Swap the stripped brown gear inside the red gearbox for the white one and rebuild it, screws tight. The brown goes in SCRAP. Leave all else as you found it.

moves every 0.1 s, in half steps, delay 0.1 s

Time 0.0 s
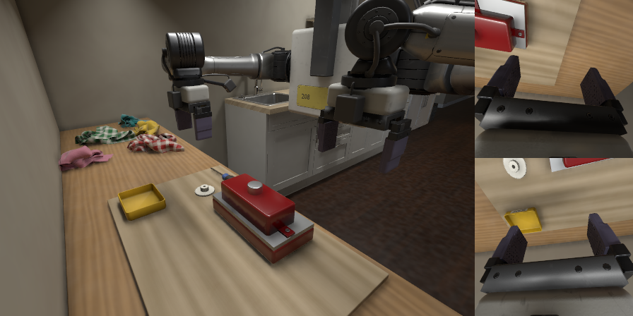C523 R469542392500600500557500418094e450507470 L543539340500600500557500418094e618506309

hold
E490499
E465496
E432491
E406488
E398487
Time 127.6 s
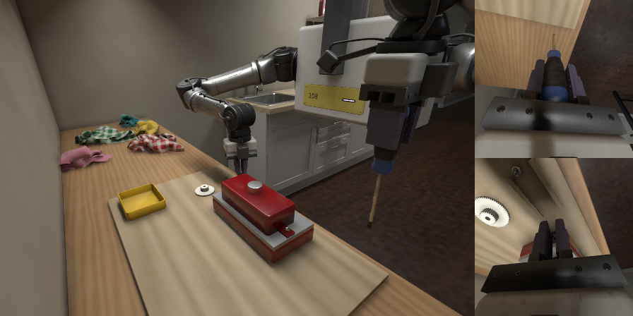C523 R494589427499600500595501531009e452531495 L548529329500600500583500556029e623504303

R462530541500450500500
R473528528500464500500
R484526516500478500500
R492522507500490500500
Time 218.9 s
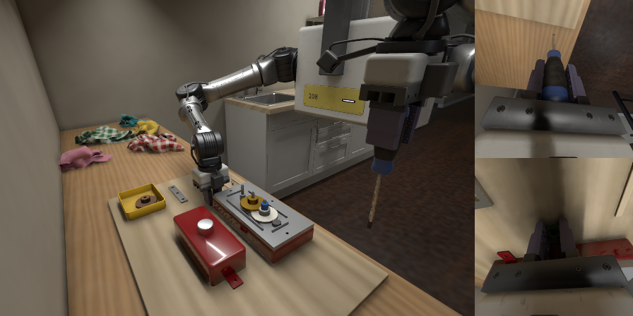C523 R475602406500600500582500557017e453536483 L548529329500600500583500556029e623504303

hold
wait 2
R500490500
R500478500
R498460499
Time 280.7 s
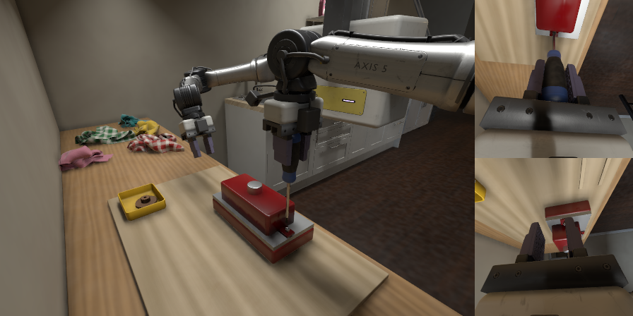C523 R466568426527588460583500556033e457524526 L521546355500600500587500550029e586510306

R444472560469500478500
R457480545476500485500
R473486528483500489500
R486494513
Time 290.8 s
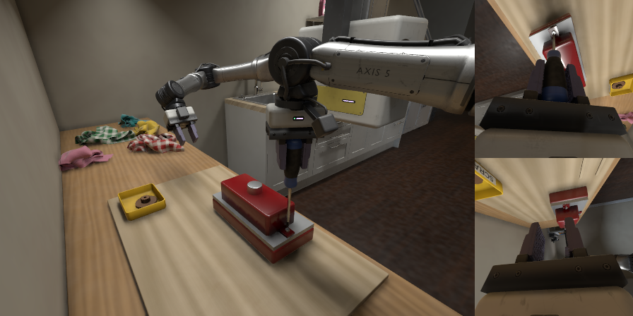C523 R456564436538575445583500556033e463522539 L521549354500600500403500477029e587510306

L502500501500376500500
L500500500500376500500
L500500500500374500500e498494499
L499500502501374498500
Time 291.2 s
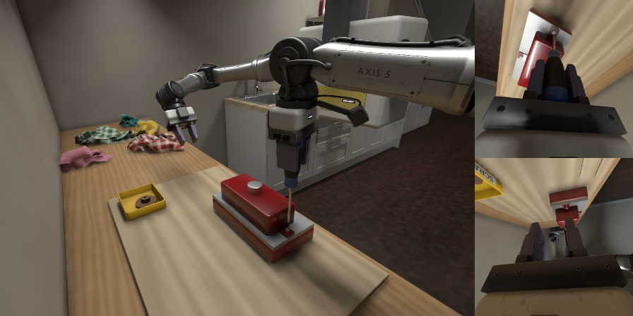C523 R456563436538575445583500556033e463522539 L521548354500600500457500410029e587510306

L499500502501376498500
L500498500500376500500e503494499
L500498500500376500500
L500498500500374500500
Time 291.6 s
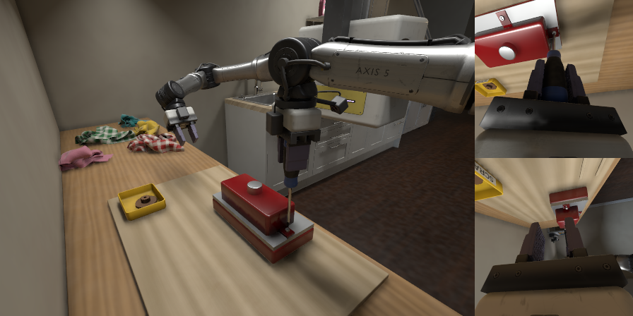C523 R456564436538575445583500556033e463522539 L521548355500600500542500409029e587509306

L499500502500374500500
L500500500500376500500e499490502
L500500500500376500500
L498500499500376500500
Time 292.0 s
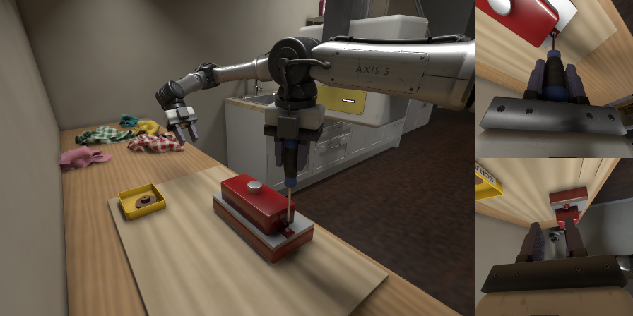C523 R456563436538575445583500556033e463521539 L521548355500600500597500474029e587508306

L498502499500374500500
L500504500500382500500
L500510500500424500500
L500514500500470500500
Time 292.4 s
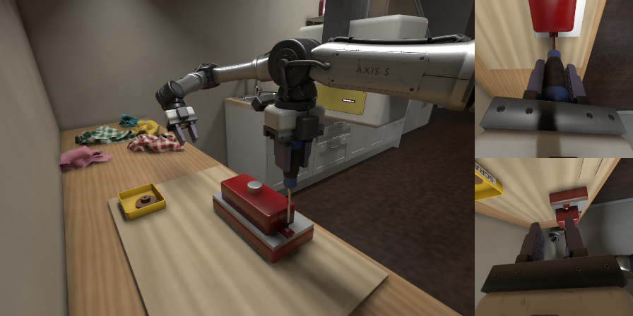C523 R456564436538575445583500556033e463521539 L521549355500600500588500548029e587509306

L500512500
hold
L500504500500500500500
hold
L502506501500508500500
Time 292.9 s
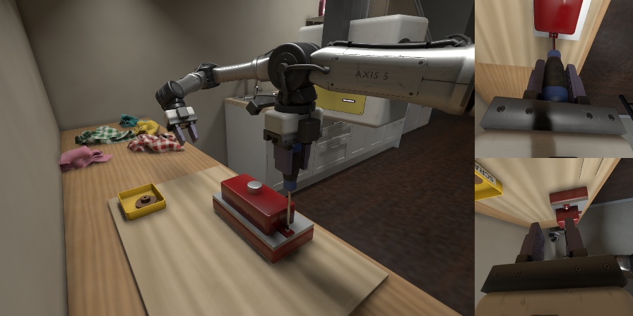C523 R456564436538575445583500556033e463521539 L521550355500600500586500550029e587509306

L502506501500550500500e499498502
L502506501500596500500
L502506501500620500500
L502506501500626500500
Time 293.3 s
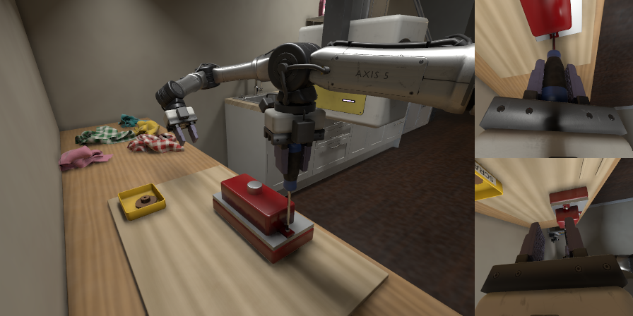C523 R456564436538575445583500556033e463522539 L521550355500600500600500499029e587509306

L502506501500626500500e501504498
L500506500500628500500
L500506500500628500500
L500506500500628500500e501502498
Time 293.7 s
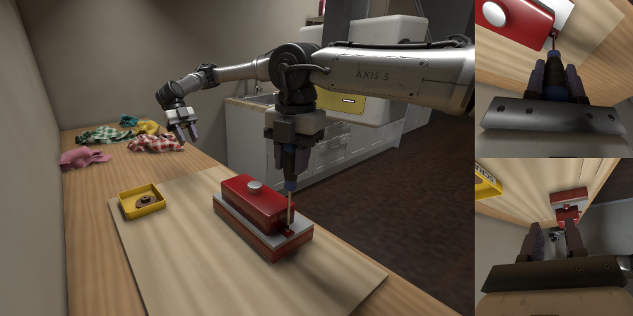C523 R456564436538575445583500556033e463522539 L521550355500600500563500422029e587510306

L502506501500626500500
L502506501500628500500
L502506501500628500500
L500506500500628500500e504500497
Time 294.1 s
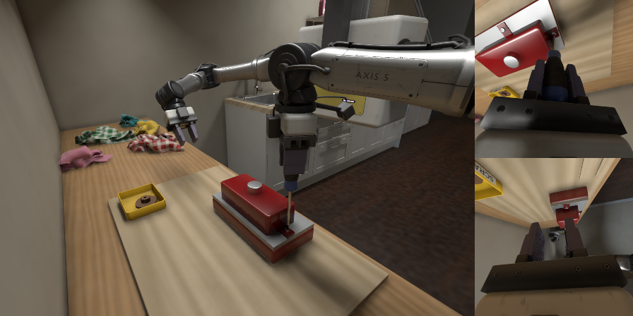C523 R456564436538575445583500556033e463522539 L521550355500600500480500402029e587510306

L500506500500628500500
L500506500500628500500
L500506500500628500500
L500506500500626500500
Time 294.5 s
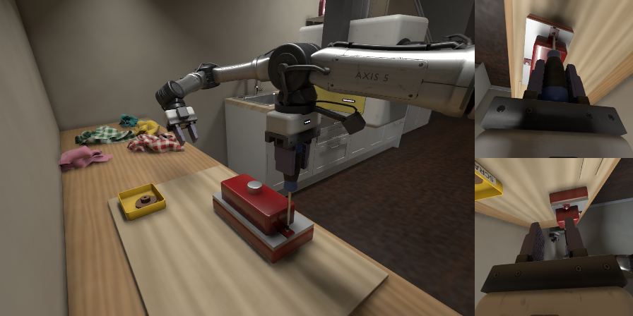C523 R456564436538575445583500556033e463521539 L521550354500600500411500454029e587511306

L500506500500626500500e504498497
L500506500500628500500
L500506500500628500500
L502506501500628500500
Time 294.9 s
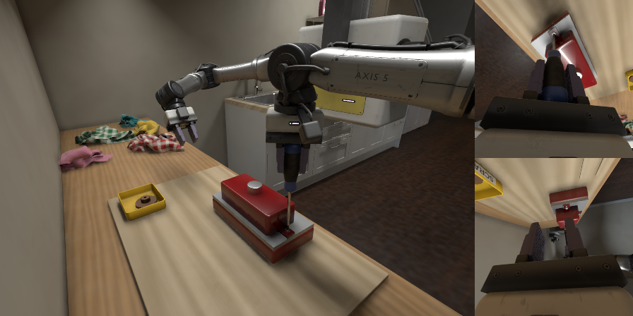C523 R456564436538575445583500556033e463522539 L521550354500600500408500539029e587511306

L502506501500628500500
L502504501500620500500
L500496500500578500500e501492498
L500488500500524500500
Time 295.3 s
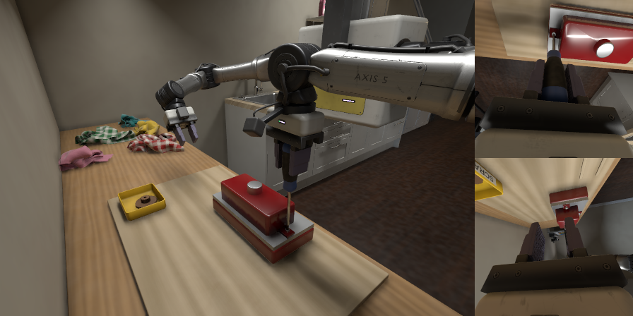C523 R456564436538575445583500556033e463522539 L521550355500600500460500592029e587511306

L500486500500458500500
L500492500500408500500
L500498500500382500500
L501500498500376500500
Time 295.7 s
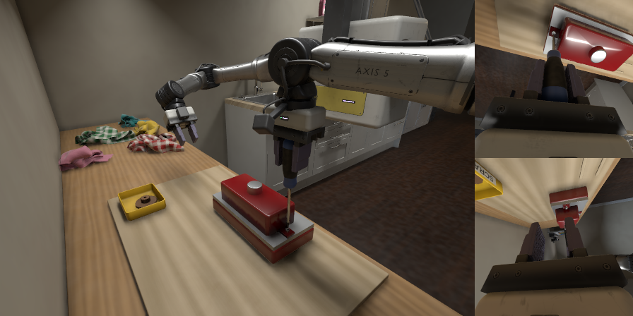C523 R456563436538575445583500556033e463522539 L521549355500600500420500560029e587510306

L501500498500374500500e503494499
L500498500500374500500
L500498500500376500500
L502500501500376500500
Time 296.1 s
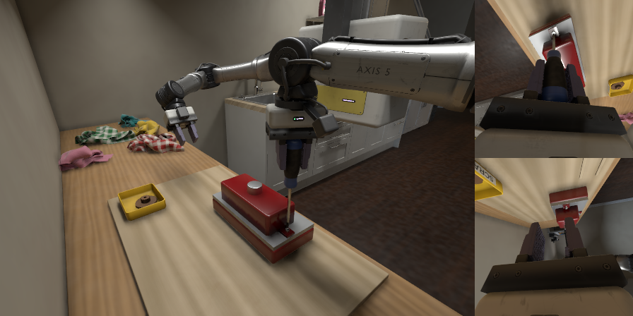C523 R456564436538575445583500556033e463521539 L521549354500600500403500476029e587509306

L502500501500376500500e503494499
L500500500500376500500
L500500500500374500500
L499498502500374500500
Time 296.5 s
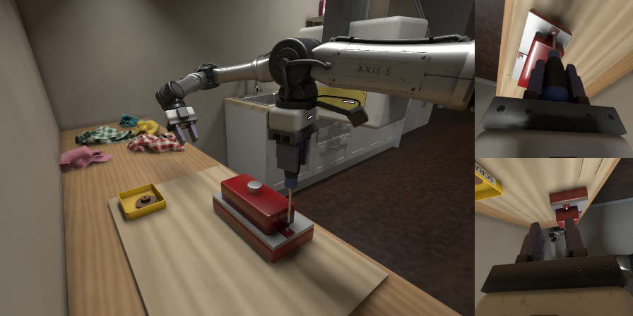C523 R456563436538575445583500556033e463522539 L521549354500600500456500410029e587508306

L499500502500376500500e500490500
L500500500500376500500
L500500500502376501500
L500500500502374501500
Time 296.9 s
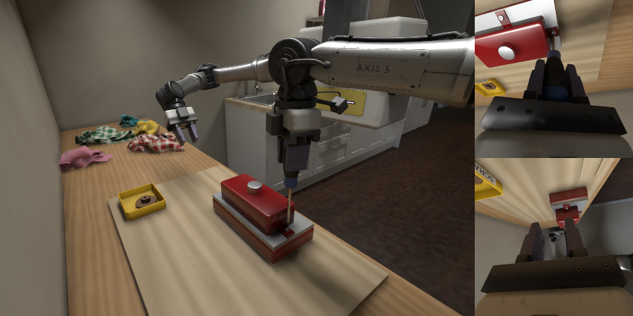C523 R456563436538575445583500556033e463522539 L521549355500600500541500409029e587507306

L500500500500374500500
L500500500500376500500e500492500
L499500502500376500500
L500500500500376500500
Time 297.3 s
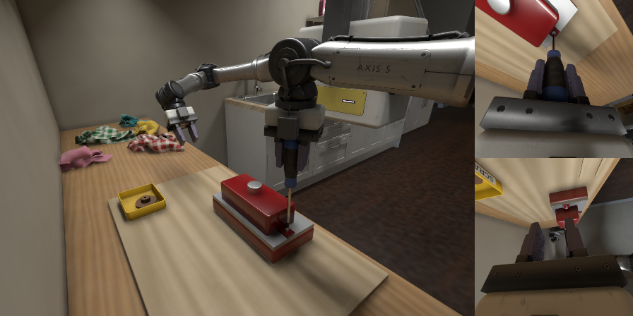C523 R456563436538575445583500556033e463521539 L521548355500600500597500474029e587506306

L500504500500374500500
L500504500500382500500e500498500
L500510500500424500500
L498512499500470500500
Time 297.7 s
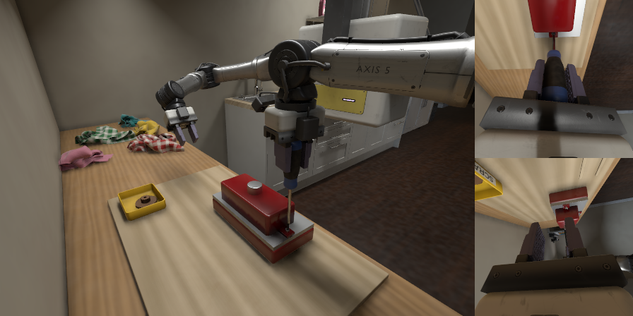C523 R456563436538575445583500556033e463521539 L521550355500600500588500548029e587506306

L500510500
L500506500
L500506500500500500500
hold
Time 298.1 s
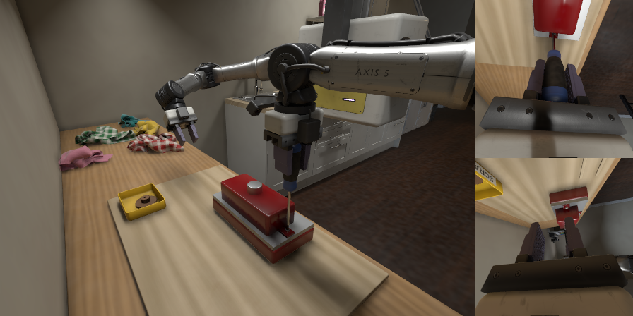C523 R456564436538575445583500556033e463521539 L521551355500600500587500550029e587507306

L502506501500508500500
L502506501500550500500
L502506501500594500500
Re500502500 L502506501500620500500e500500500
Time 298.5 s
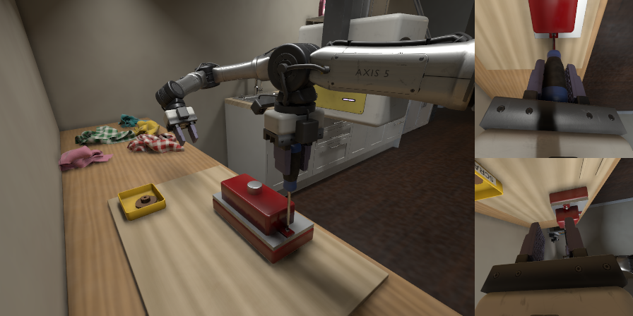C523 R456564436538575445583500556033e463521539 L521551355500600500598500520029e587508306

L502506501500626500500
L502506501500628500500
L502506501500628500500
L500506500500628500500
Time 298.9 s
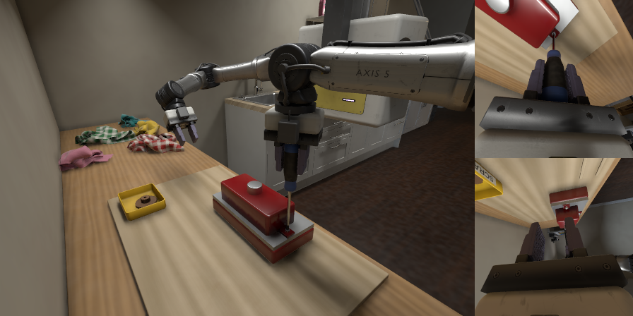C523 R456564436538575445583500556033e463521539 L521551355500600500578500438029e587508306

L500506500500626500500e500504500
L500506500500626500500
L502506501500628500500
Re498500499 L500506500500628500500e503502499
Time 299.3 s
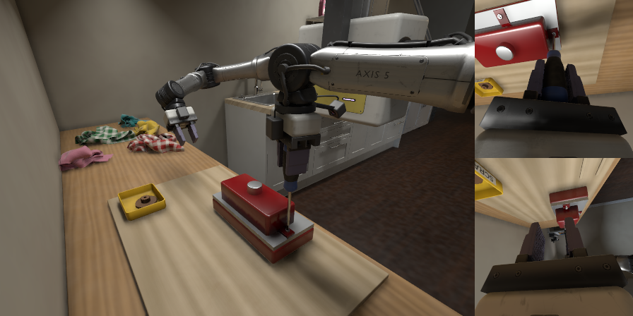C523 R456564436538575445583500556033e463521539 L521551355500600500502500400029e587509306

L500506500500628500500
L500506500500628500500
L502506501499626502500
L500506500500626500500e504504497
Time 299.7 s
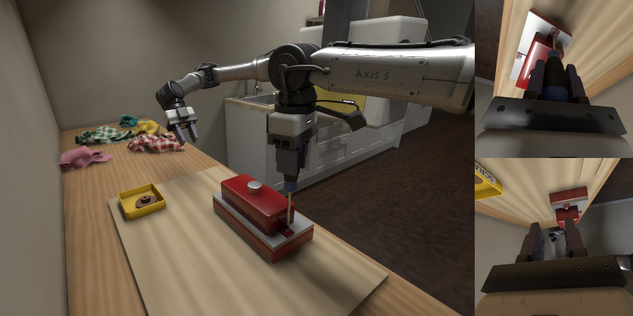C523 R456563436538575445583500556033e463521539 L521551355500600500424500435029e587509306

Re502506501 L500506500500628500500
L500506500500628500500
L500506500500628500500
L500506500500626500500e501504498
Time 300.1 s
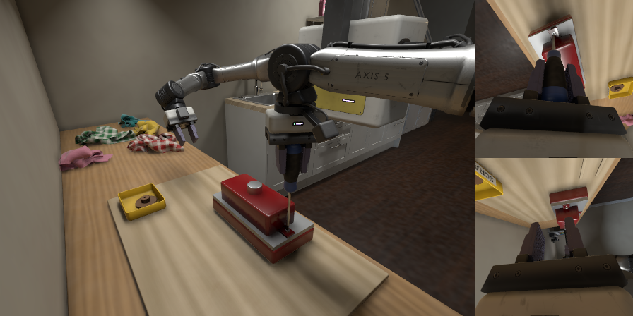C523 R456564436538575445583500556033e463522539 L521551354500600500402500518029e587510306

L500506500500626500500
L502506501500628500500
L502504501499620502500e500500500
L502496501500578500500
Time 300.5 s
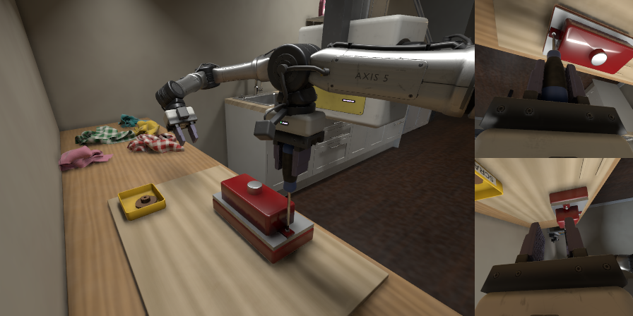C523 R456563436538575445583500556033e463522539 L521551355500600500450500586029e587510306

L500488500500526500500
L500486500500458500500
L500492500500408500500
L500498500500382500500e500496500
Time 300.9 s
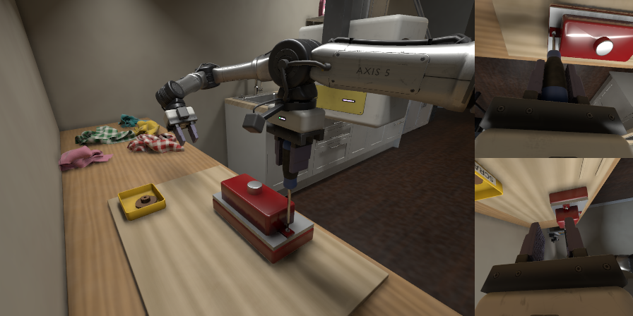C523 R456564436538575445583500556033e463522539 L521549355500600500435500576029e587509306

L500500500500376500500
L500498500500374500500e500494500
L500500500500376500500
Re498498499 L500500500500376500500e500492500
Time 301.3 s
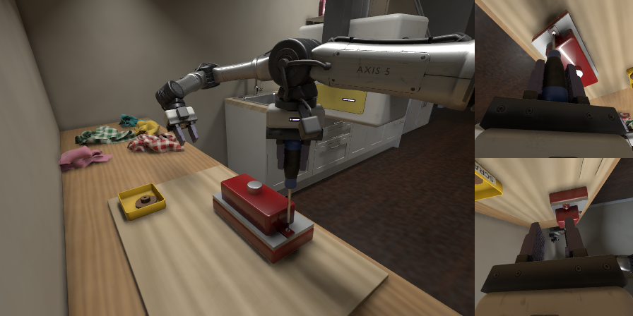C523 R456563436538575445583500556033e463521539 L521549354500600500400500499029e587508306

L500502500500374500500
L502498501500374500500
L500498500500374500500
L500500500500376500500e500494500
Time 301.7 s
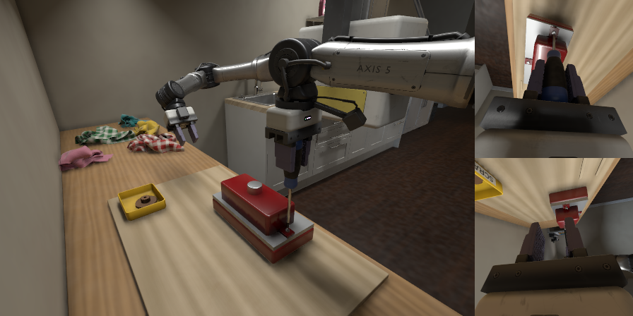C523 R456563436538575445583500556033e463521539 L521549355500600500438500422029e587507306

Re502508501 L500500500500376500500
L500498500500376500500
L500500500502376501500e503496499
L500500500502376501500
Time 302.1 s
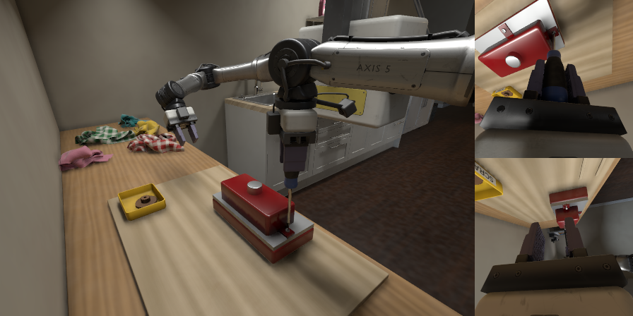C523 R456563436538575445583500556033e463522539 L521549355500600500521500402029e587506306

L500500500500374500500
L499500502500374500500e500490500
L499498502500376500500
L500498500500376500500
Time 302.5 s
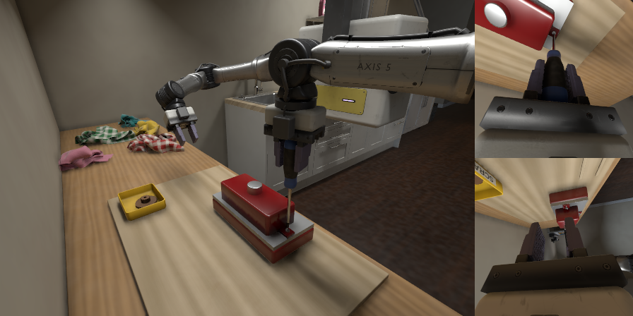C523 R456564436538575445583500556033e463522539 L521549355500600500589500454029e587505306

L500500500500376500500
L500504500500374500500e500498500
L500506500500382500500
L500510500500424500500
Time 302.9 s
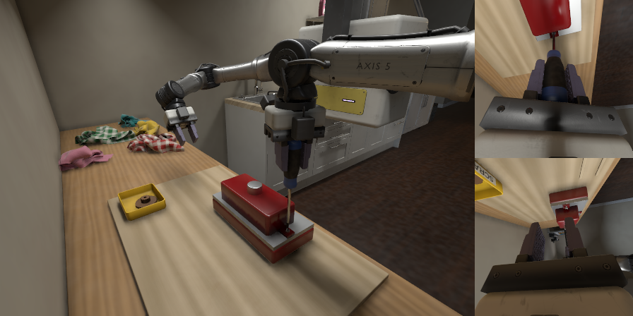C523 R456563436538575445583500556033e463522539 L521549355500600500593500538029e587504306

L500514500500470500500
L500510500
L500506500
L500506500500500500500
hold
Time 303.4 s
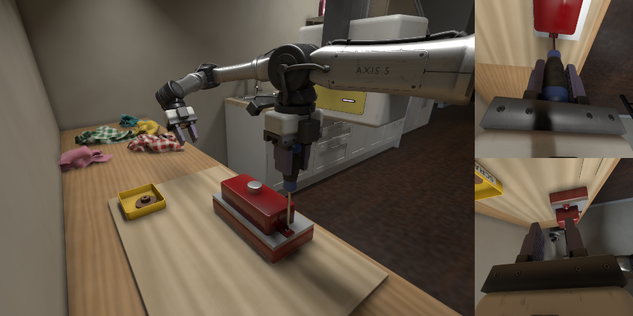C523 R456564436538575445583500556033e463522539 L521551355500600500587500550029e587505306

L500506500500508500500
L500506500500550500500
L502506501500594500500e500502500
L502506501500620500500
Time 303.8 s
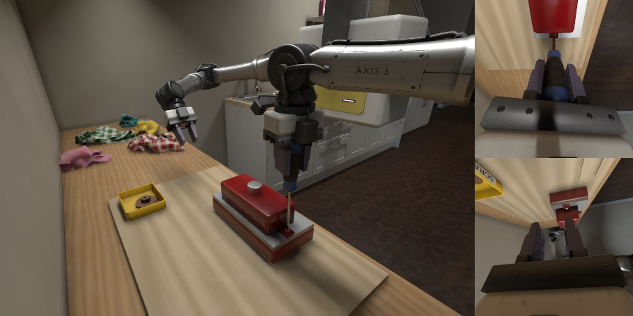C523 R456563436538575445583500556033e463522539 L521551355500600500598500521029e587505306

L502506501500626500500
L500506500500626500500e500504500
L500506500500628500500
L500506500500628500500
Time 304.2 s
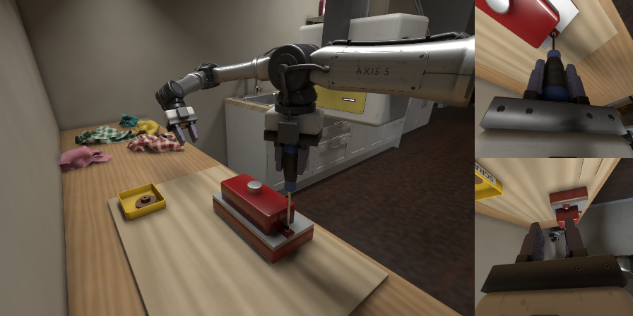C523 R456563436538575445583500556033e463521539 L521551355500600500578500438029e587506306

L500506500500628500500
L502506501500628500500e503502499
L502506501500626500500
L501506498500626500500
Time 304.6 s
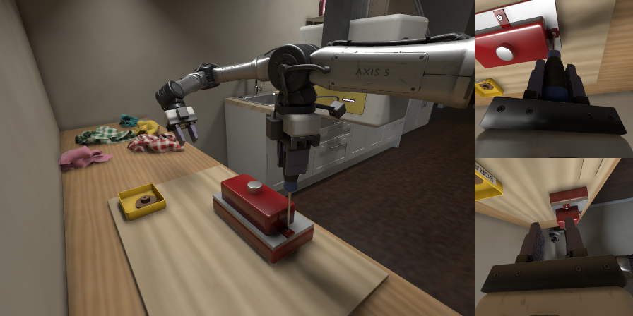C523 R456564436538575445583500556033e463522539 L521551355500600500502500400029e587506306

L500506500500628500500
L500506500500628500500e500502500
L500506500500628500500
L500506500500628500500
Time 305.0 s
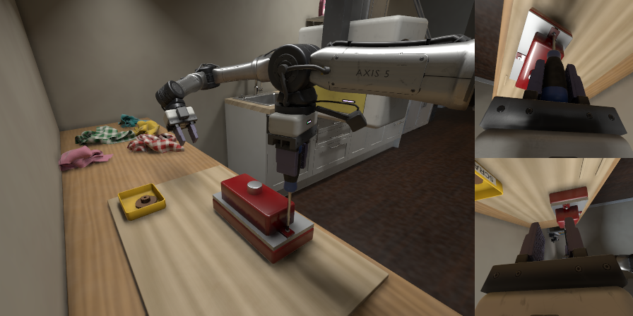C523 R456563436538575445583500556033e463522539 L521551355500600500424500435029e587507306

L500506500500626500500
L500506500500626500500e500506500
L500506500500626500500
L500506500500628500500
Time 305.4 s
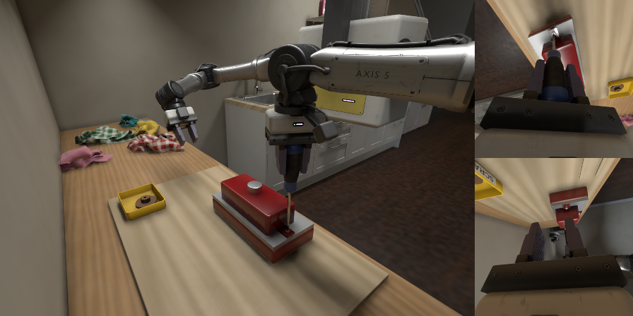C523 R456563436538575445583500556033e463522539 L521551354500600500402500517029e587508306

L500506500500628500500e500504500
L500506500500628500500
L500504500500620500500
L502496501500578500500
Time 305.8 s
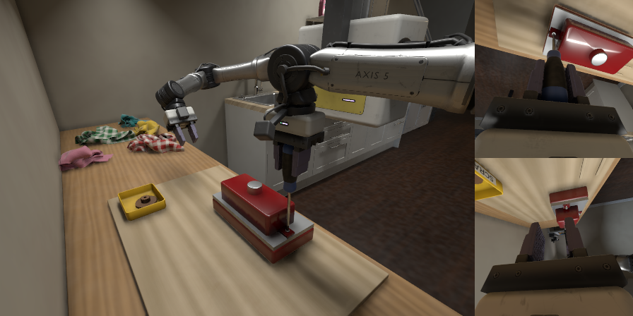C523 R456564436538575445583500556033e463522539 L521551354500600500450500586029e587509306

L502488501500524500500
L500486500500458500500e500488500
L498492499500408500500e500488500
L500498500500382500500e503490499
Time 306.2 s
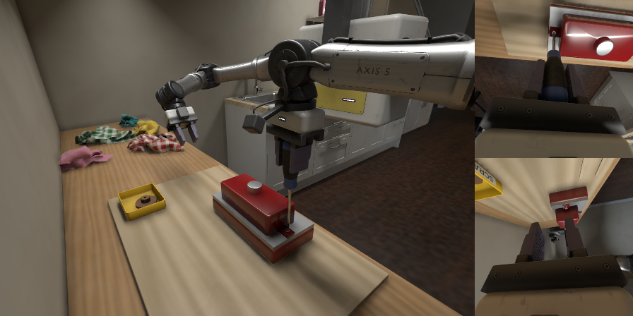C523 R456563436538575445583500556033e463521539 L521549355500600500435500576029e587507306

L500500500500376500500
L501498498500376500500
L500498500500374500500
L500500500500376500500e503492499
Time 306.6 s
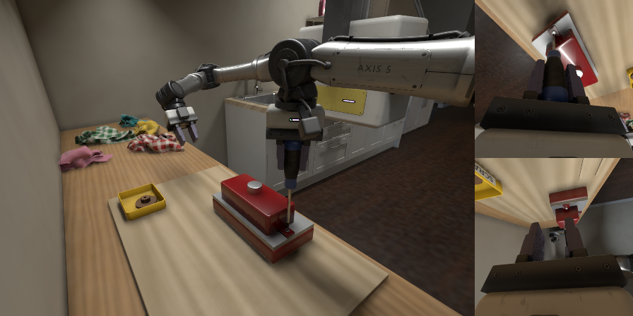C523 R456563436538575445583500556033e463522539 L521549354500600500400500498029e587507306

L502500501500376500500
L502500501500374500500
L500500500500374500500
L499500502500376500500e500490500
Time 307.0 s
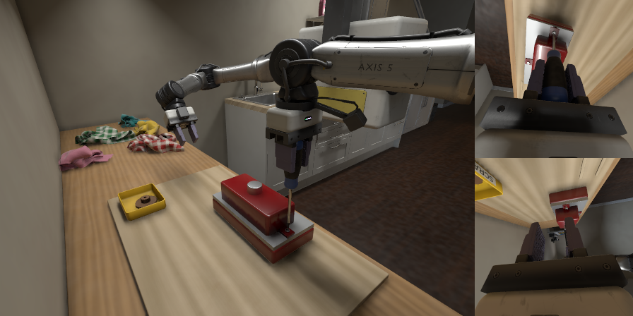C523 R456563436538575445583500556033e463522539 L521549355500600500438500422029e587506306

L500500500500376500500
L500498500500374500500
L500500500501374498500
L499500502500376500500
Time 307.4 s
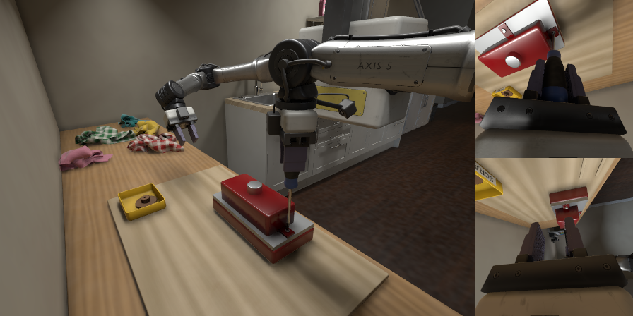C523 R456564436538575445583500556033e463522539 L521549355500600500521500402029e587504306

L500500500500376500500e499488502
L500500500500374500500
L500498500500374500500
L500500500500374500500
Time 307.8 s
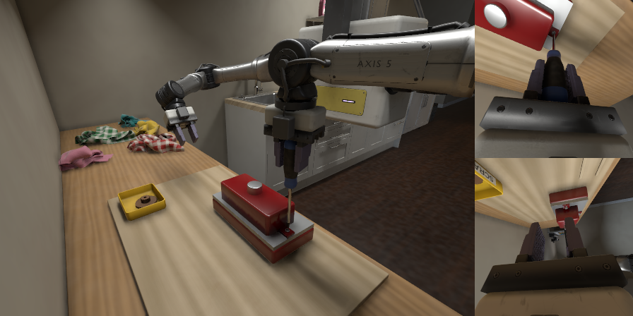C523 R456564436538575445583500556033e463522539 L521549355500600500589500454029e587503306

L500500500500376500500
L498502499500376500500e500494500
L498506499500384500500
L500510500499424502500
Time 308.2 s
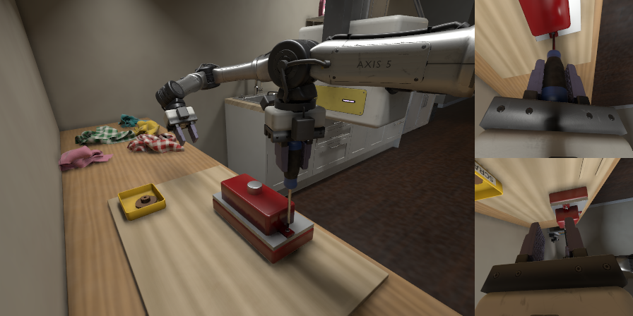C523 R456563436538575445583500556033e463522539 L521550355500600500593499537029e587502306

L500514500499468502500
L500510500
hold
hold
